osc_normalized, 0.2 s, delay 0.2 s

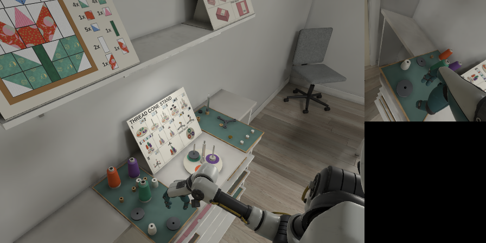R 438 -277 82, 0 0 -100, 96 27 0, 47, tips 15 15 125, 26 77 127, 7 77 126, -10 40 64, -21 39 58. Base. Camera 146 213 941, 39 -69 -61, -87 -49 1

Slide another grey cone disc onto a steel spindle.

[-0.006, 0.044, -0.073, 0.000, 0.000, 0.030, -0.40, 0.000, 0.000, 0.000, 0.000, 0.000, 0.000, 0.000, 0.000, 0.000, 0.000, 0.000, 0.000, 0.000, 0.000, 0.000, 0.000, 0.000, 0.000]
